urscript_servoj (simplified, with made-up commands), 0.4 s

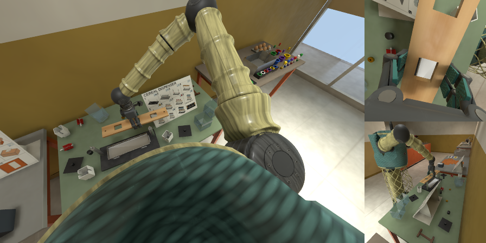R joints 108 25 50 114 -86 -55 3, 631 -35 970, 0 -1 -100, -98 20 0, 74. Torso joints 801. Base. Head -34 57. Camera 108 -40 1636, 45 -30 -84, -56 -83 0
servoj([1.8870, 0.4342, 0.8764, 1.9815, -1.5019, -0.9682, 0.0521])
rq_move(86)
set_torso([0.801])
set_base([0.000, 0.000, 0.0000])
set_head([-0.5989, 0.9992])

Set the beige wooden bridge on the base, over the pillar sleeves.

servoj([1.8238, 0.2529, 0.9255, 1.9346, -1.5224, -0.9557, 0.2116])
rq_move(113)
set_head([-0.5971, 0.9989])
